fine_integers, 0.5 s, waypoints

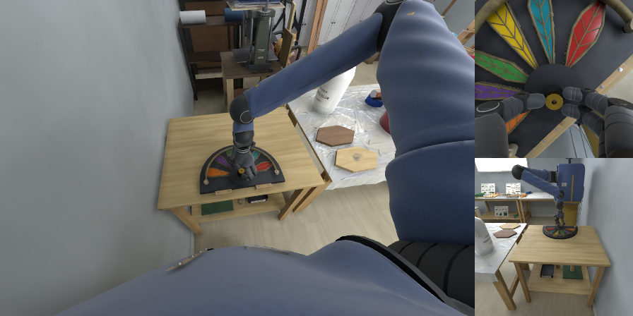R 534 -56 52, 0 1 -100, -74 -67 0, 27, tips 0 -26 158, 15 24 160, -15 24 160. Base. Head -4 54. Camera 130 -9 725, 59 -4 -81, -7 -100 0
53382,-5583,5221,-28694,12660,14,2701,0,-2561,15832,1517,2376,16049,-1517,2403,16002,0,0,0,-683,9364

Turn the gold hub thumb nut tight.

53159,-5505,5237,-31313,-1721,-68,2597,0,-2551,15833,1517,2305,16009,-1517,2413,15994,3,4,-1,-677,9360
